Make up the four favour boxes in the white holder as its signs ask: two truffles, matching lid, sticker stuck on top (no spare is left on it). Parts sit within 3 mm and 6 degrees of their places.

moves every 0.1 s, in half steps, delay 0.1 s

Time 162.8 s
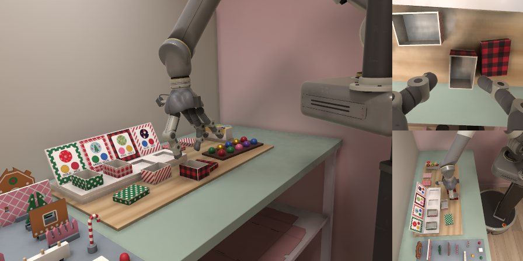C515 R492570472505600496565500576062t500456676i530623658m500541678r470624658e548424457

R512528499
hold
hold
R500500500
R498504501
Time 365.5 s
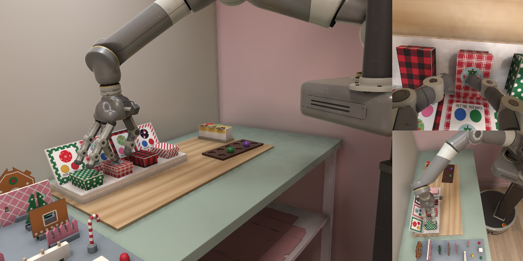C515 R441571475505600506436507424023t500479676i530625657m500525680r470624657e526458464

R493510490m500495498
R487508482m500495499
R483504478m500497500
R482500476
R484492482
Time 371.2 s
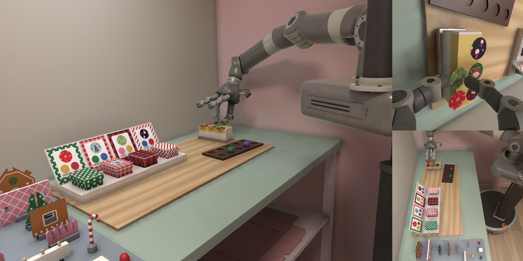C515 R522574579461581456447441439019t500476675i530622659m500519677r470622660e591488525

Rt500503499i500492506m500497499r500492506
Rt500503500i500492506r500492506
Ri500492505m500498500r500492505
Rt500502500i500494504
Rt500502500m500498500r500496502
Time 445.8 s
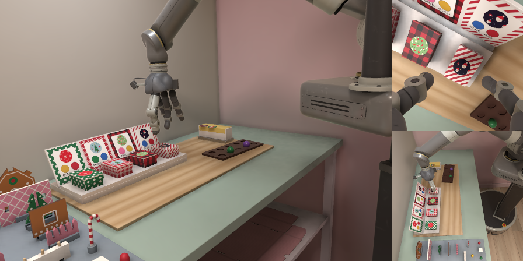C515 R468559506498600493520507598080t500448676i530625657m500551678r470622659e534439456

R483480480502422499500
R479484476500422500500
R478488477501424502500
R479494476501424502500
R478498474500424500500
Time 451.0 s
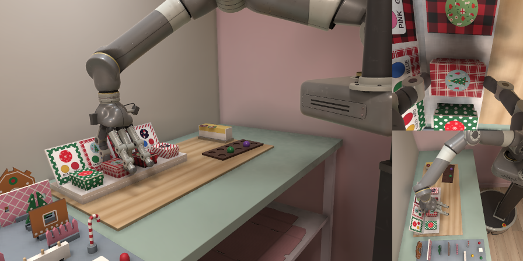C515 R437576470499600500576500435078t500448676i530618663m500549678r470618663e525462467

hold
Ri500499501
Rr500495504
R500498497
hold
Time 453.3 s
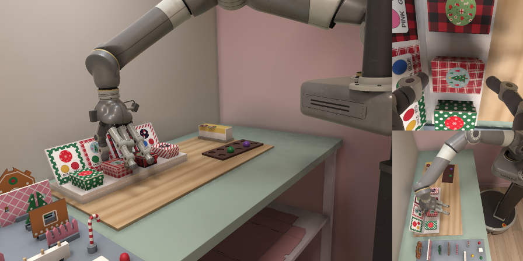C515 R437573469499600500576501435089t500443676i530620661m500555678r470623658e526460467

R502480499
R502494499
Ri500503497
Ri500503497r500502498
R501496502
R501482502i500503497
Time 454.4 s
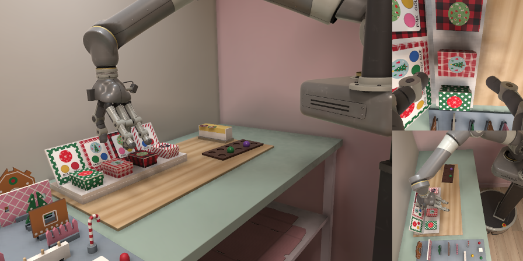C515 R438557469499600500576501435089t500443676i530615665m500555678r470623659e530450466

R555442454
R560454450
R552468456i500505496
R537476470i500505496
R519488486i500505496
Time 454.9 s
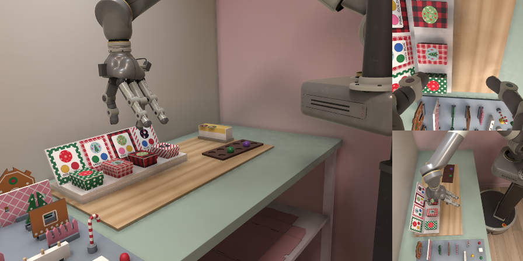C515 R452543457498600500576501435089t500443676i530618663m500555678r470623659e542432462

Ri500505496
hold
hold
Ri500502498
hold
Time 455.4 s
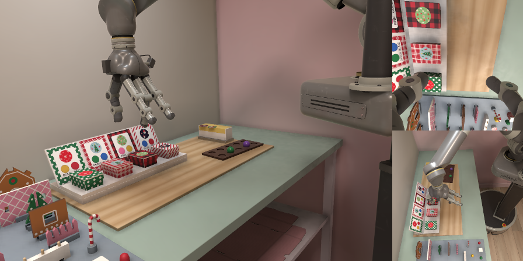C515 R454541455499600500576501435089t500443676i530623659m500555678r470623659e544430461

hold
hold
hold
hold
hold
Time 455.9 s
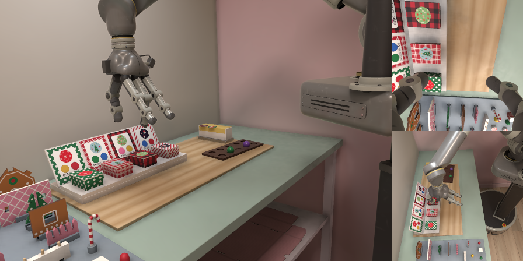C515 R454541455499600500576501435089t500443676i530623659m500555678r470623659e544430461

hold
hold
hold
hold
hold
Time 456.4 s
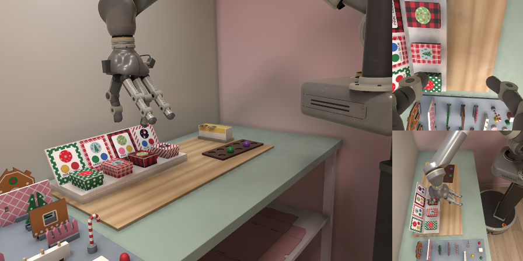C515 R454541455499600500576500435089t500443676i530623659m500555678r470623659e544430461

done
